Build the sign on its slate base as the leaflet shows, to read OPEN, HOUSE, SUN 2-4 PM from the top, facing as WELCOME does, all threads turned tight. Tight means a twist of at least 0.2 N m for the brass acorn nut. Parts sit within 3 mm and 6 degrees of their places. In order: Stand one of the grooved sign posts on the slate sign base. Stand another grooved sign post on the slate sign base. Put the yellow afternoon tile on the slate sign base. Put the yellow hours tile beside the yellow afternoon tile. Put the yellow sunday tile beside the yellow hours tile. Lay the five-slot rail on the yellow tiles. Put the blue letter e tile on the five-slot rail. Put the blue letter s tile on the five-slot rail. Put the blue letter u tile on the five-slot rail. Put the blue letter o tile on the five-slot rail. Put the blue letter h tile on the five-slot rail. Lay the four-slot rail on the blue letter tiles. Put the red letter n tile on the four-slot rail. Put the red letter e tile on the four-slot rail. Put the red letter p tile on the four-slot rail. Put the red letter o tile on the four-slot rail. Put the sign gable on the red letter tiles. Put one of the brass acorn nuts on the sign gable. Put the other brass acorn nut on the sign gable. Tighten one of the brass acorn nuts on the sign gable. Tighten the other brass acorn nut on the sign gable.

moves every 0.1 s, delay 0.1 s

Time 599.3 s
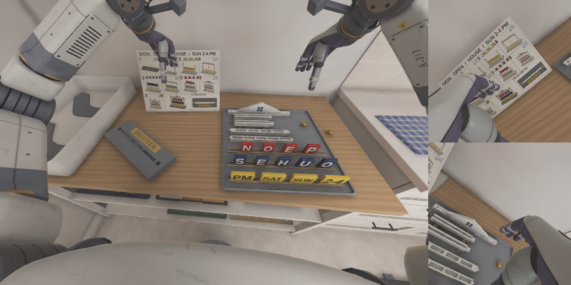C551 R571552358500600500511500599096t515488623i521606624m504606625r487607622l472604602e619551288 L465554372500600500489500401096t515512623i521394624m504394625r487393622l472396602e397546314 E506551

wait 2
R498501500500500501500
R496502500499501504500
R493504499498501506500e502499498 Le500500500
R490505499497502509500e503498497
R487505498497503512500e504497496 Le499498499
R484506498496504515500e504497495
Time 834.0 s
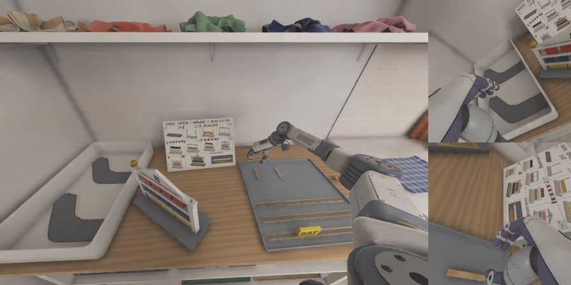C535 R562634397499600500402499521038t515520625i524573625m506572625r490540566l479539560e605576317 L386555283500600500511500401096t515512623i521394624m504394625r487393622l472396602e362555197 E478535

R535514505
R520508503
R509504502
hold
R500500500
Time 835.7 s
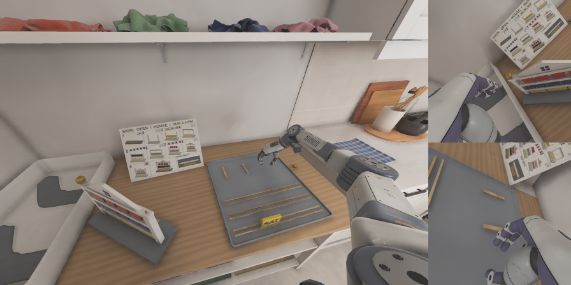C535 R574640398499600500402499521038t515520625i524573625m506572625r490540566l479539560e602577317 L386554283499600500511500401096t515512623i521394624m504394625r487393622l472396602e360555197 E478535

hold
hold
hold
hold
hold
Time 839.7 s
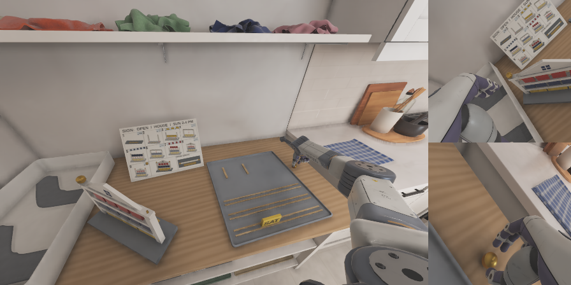C535 R627653411500600500579500561033t515523624i524571625m506571625r490540566l479539559e605580316 L386555283500600500510500401096t515512623i521394624m504394625r487393622l472396602e362555197 E478535

R499514501i500495500m500496500
Rt500504500i500495500m500496500
Ri500495500m500496500
Rt500499500i500495500m500496500
Ri500500499m500495500
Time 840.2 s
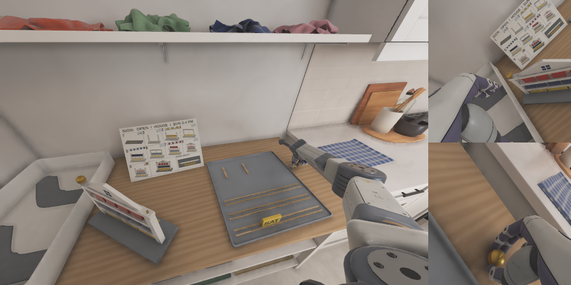C535 R627658412500600500579500561022t515528624i524564626m506565625r490540566l479539559e602583317 L386555283500600500510500401096t515512623i521394624m504394625r487393622l472396602e362555197 E478535

Rm500495500
Rt500501500i500499500m501500500
Rt500507499i499496500m500500499r500500499
Rm500500499r500500497l500500497
Ri499496499m500498499
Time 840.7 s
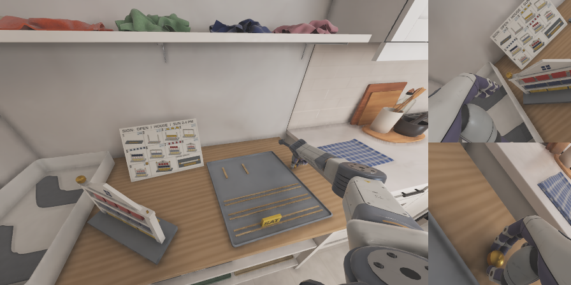C535 R627658412500600500579500561021t515527624i524562626m506563625r490540565l479539559e602583317 L386555283500600500510500401096t515512623i521394624m504394625r487393622l472396602e362555197 E478535

Rt501507499m500497499r500500497
R500499500t501508498i500495498r500500497l501501498
R500494500m500497499l501501498
R498487499500498501500t501509498i499494499m500495499r500500497l501501498
R490480496500493501500t501509498i499494499r500500497l500500498
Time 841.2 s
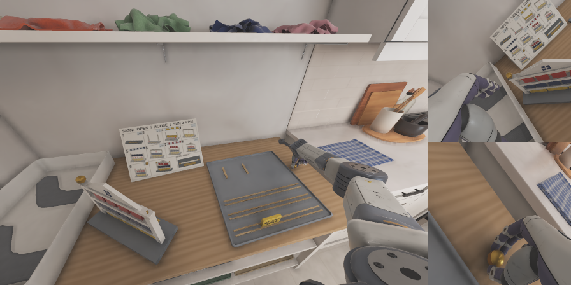C535 R626656411500600500579500561020t515527624i524562625m506562625r490540560l479540555e603582316 L386555283500600500510500401096t515512623i521394624m504394625r487393622l472396602e362555197 E478535

R480476491500486500500l500500498
R465471485500477500500t502511498i499493498m499495498r500501498l500500498
R454467480500470500500t502512497r500501498l500501498
R446465476500465500500
R443465474500463500500r499501499
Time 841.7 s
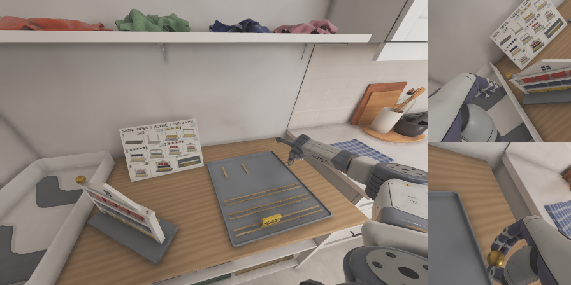C535 R609642404501600500550499587019t515528624i524562626m506561625r490541557l478541552e618572305 L386555283500600500510500401096t515512623i521394624m504394625r487393622l472396602e362555197 E478535

R442467473499463501500t501512497l500501499
R441470473499463501500
R441472473500464501500i499492498r500502499
R441473472500464501500
R440475471499464501500
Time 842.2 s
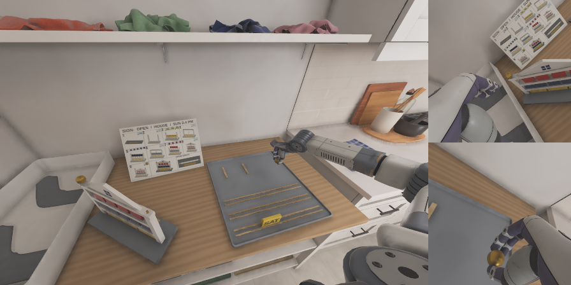C535 R584629393501600500497500600019t515528624i524562626m506561625r490543556l478542551e624565297 L386555283500600500510500401096t515512623i521394624m504394625r487393622l472396602e362555197 E478535

R440476470499464501500
R440478469500464501500
R440478468500464501500e497498507
R439479468500464501500
R439480469500465500500
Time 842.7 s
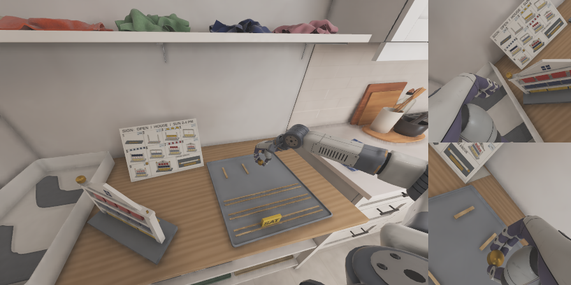C535 R555618378500600500441500581019t515528624i525562626m506561625r490543556l478542551e624563296 L386555283500600500510500401096t515512623i521394624m504394625r487393622l472396602e362555197 E478535

R438482468499465500500
R440482468499465500500
R440482467499465501500
R440484466500465501500e471509532
R440484465500465501500e465508535
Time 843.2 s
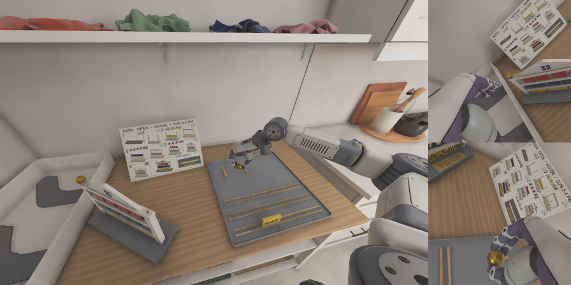C535 R525609362500600500406500534019t515528624i525562626m506561625r490543556l478542551e616567307 L386555283500600500510500401096t515512623i521394624m504394625r487393622l472396602e362555197 E478535

R441485465500466500500e460507536
R440486464499465500500e454507537
R440486464499465500500e446506537
R441487464499465500500
R441487463500466500500
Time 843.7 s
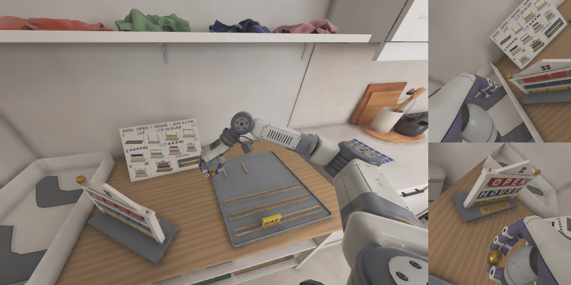C535 R493601343500600500405500470019t515528624i525562626m506561625r490543556l478542551e590571328 L386555283500600500510500401096t515512623i521394624m504394625r487393622l472396602e362555197 E478535

R442487462500465500500
R442487460500464501500
R443489459499464501500i498492497e423496516
R444492457500465500500e422495509
R448496457500468500500e426495502
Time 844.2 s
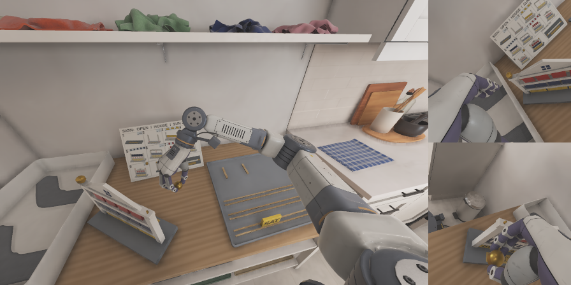C535 R465596324500600500438500421019t515528624i524562626m506561625r490543556l478542551e555571338 L386555283500600500510500401096t515512623i521394624m504394625r487393622l472396602e362555197 E478535

R454500458500473500500e433499496
R466505466500483500500e452501494
R478507476500492501500e471503495
R490505489500498501500e489500498
Re497499500
